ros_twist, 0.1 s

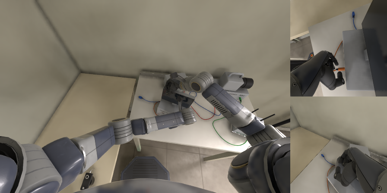R 496 -121 245, -9 44 -89, 99 0 -10, 3, tips 17 33 106, 18 60 106, 6 44 74, -10 40 66, -21 39 59. L 387 -199 77, 26 -51 -82, -6 -86 51, 12, tips 18 -28 106, 17 -66 108, 6 -44 74, -10 -40 66, -21 -39 59. Base. Head 0 56. Camera 99 -1 778, 56 0 -83, 0 -100 0

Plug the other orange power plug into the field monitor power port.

right_twist: {linear: {x: 0.000, y: 0.000, z: 0.000}, angular: {x: 0.00, y: 0.00, z: 0.00}}
right_gripper: {position: 0.012}
right_thumb: {thumb_x: 0.000, thumb_y: 0.000, thumb_z: 0.000}
right_index: {index_x: 0.000, index_y: 0.000, index_z: 0.000}
right_middle: {middle_x: 0.000, middle_y: 0.000, middle_z: 0.000}
right_ring: {ring_x: 0.000, ring_y: 0.000, ring_z: 0.000}
right_little: {little_x: 0.000, little_y: 0.000, little_z: 0.000}
left_twist: {linear: {x: -0.029, y: 0.088, z: 0.081}, angular: {x: 0.00, y: 0.00, z: 0.00}}
left_gripper: {position: 0.012}
left_thumb: {thumb_x: 0.000, thumb_y: 0.000, thumb_z: 0.000}
left_index: {index_x: 0.000, index_y: 0.000, index_z: 0.000}
left_middle: {middle_x: 0.000, middle_y: 0.000, middle_z: 0.000}
left_ring: {ring_x: 0.000, ring_y: 0.000, ring_z: 0.000}
left_little: {little_x: 0.000, little_y: 0.000, little_z: 0.000}
cmd_vel: {linear: {x: 0.000, y: 0.000}, angular: {z: 0.00}}
head: {pan: 0.00, tilt: 0.00}
